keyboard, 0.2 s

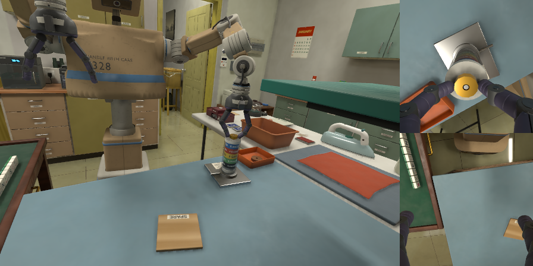R -351 72 527, 0 100 0, 95 0 33, 126, tips 0 -74 146, 0 74 147. L 145 246 669, 0 100 0, -100 0 5, 28, tips 0 22 146, 0 -22 146. Base. Camera 425, 3 35 94, 100 -8 0

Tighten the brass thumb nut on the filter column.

L> s1 q17 z10 thumb 0 4 0 index 0 -3 0
